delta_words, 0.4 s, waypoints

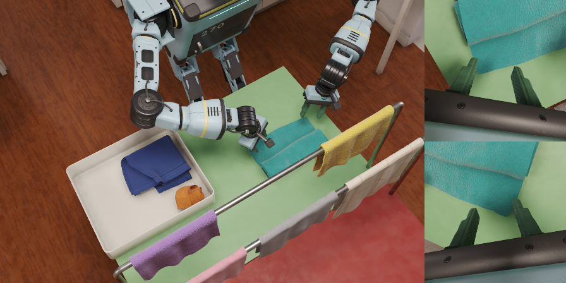R 100 1489 824, 26 95 15, -50 26 -83, 53. L 291 1492 935, -25 95 -18, -96 -27 -6, 53. Base. Camera 2372, -4 87 49, 100 4 0

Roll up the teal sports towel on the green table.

R left 3 up 7 near 13 tipaway 7 cw 16 tipright 2 open 7 L right 14 up 8 near 3 tipaway 1 ccw 16 tipleft 7 open 7 B500500500
